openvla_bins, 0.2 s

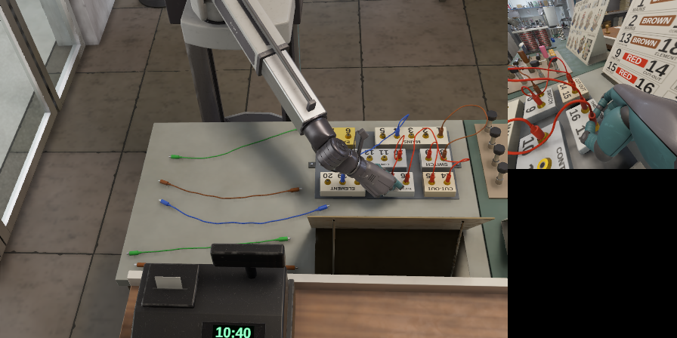R 397 29 1828, 52 7 85, 65 61 -45, 0, tips 20 36 104, 19 57 102, 7 33 70, -8 28 64, -17 31 56. Base. Camera 1484, -9 -64 -76

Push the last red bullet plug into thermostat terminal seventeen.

129 131 133 128 128 128 1 128 128 128 128 128 127 128 128 128 128 128 128 128 128 128 128 128 128
